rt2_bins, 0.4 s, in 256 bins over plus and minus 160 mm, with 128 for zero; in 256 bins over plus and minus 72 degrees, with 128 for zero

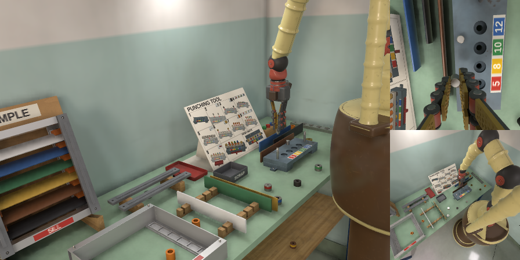R 530 49 966, 0 -1 -100, -94 -35 1, 13. Base. Camera -640 997 1483, 86 -40 -33, -44 -89 -7

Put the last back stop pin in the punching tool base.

0 114 141 94 128 128 128 255 128 128 128
